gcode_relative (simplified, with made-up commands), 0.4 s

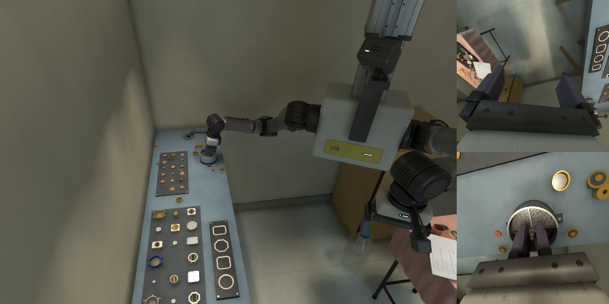R 43 -656 54, 12 -22 -97, -88 -48 0, 15. L 580 62 386, 0 0 -100, 0 -100 0, 94. Camera 1078 -129 914, -74 -30 -60, -36 93 -1

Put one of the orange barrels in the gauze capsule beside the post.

T1 G91 G1 X-0.5 Y-8.7 Z48.0 A2.8 B1.6 C-7.9 S24.8
